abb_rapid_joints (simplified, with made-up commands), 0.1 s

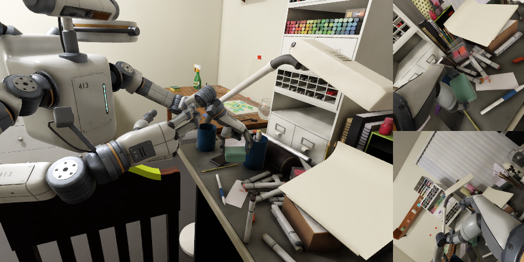R joints 48 68 -51 102 9 34 158, 462 -120 1092, -15 97 17, 98 11 19, 80, tips 15 0 124, 24 94 125, 6 94 125, -10 40 66, -22 39 60. L joints 46 39 -38 105 27 -92 58, 531 207 867, 8 -5 -100, -93 -37 -5, 68, tips 15 -6 124, 24 -89 126, 6 -90 125, -10 -41 57, -22 -41 51. Torso joints 491. Camera 692 -516 1247, -37 84 -39, 91 41 3
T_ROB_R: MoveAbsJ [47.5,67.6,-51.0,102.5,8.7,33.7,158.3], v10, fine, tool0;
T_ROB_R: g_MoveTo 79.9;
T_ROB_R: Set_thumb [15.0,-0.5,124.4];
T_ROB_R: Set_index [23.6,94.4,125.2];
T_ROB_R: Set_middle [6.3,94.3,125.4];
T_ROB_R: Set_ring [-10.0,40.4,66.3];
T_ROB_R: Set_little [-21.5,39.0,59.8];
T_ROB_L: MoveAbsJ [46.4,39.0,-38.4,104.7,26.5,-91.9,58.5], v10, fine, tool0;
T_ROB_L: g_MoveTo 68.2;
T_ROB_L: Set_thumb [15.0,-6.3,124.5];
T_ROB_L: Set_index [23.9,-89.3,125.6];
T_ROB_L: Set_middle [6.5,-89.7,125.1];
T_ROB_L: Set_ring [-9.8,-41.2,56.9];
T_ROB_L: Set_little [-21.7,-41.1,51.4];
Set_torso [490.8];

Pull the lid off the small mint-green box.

T_ROB_R: MoveAbsJ [58.8,63.6,-61.1,97.1,8.3,38.2,169.9], v500, fine, tool0;
T_ROB_R: g_MoveTo 80.1;
T_ROB_R: Set_thumb [15.2,-0.7,123.9];
T_ROB_R: Set_index [23.6,94.5,125.2];
T_ROB_R: Set_middle [6.3,94.7,125.4];
T_ROB_R: Set_little [-21.1,39.7,59.4];
T_ROB_L: MoveAbsJ [48.7,42.0,-34.1,112.1,34.1,-89.8,51.7], v400, fine, tool0;
T_ROB_L: g_MoveTo 53.2;
T_ROB_L: Set_thumb [17.0,-36.3,120.0];
T_ROB_L: Set_index [22.7,-72.5,125.3];
T_ROB_L: Set_middle [6.1,-73.9,123.0];
T_ROB_L: Set_ring [-9.9,-41.3,56.6];
T_ROB_L: Set_little [-21.4,-41.2,51.4];
